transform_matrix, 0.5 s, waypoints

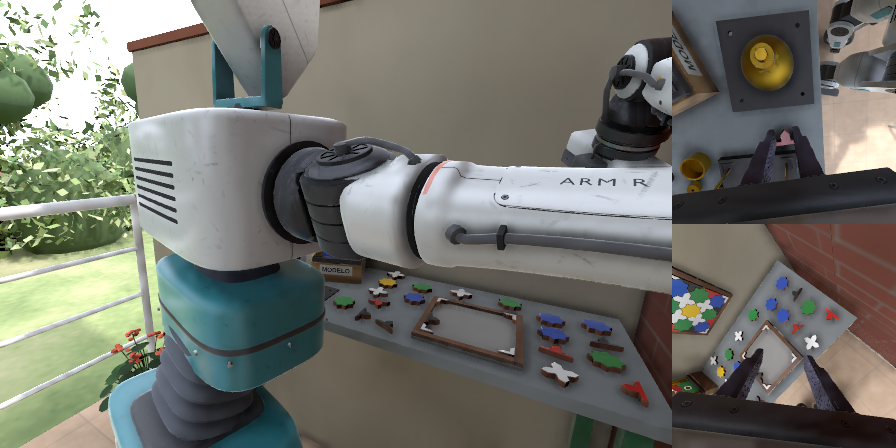R 432 -362 253, 41 23 -88, -56 -70 -45, 70. L 281 315 41, 0 -1 -100, -94 -33 0, 28. Base. Camera -179 -454 390, 67 71 -22, 73 -69 2
right matrix: 0.720 -0.559 0.412 0.432 -0.676 -0.699 0.233 -0.362 0.157 -0.446 -0.881 0.253; gripper: 0.070
left matrix: 0.329 -0.944 -0.001 0.281 -0.944 -0.329 -0.007 0.315 0.006 0.003 -1.000 0.041; gripper: 0.028
base: 0.000 0.000 0.000

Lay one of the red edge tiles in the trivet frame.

right matrix: 0.720 -0.559 0.412 0.433 -0.676 -0.699 0.232 -0.362 0.158 -0.446 -0.881 0.252
left matrix: 0.330 -0.944 0.000 0.278 -0.944 -0.330 -0.002 0.318 0.001 0.001 -1.000 0.016
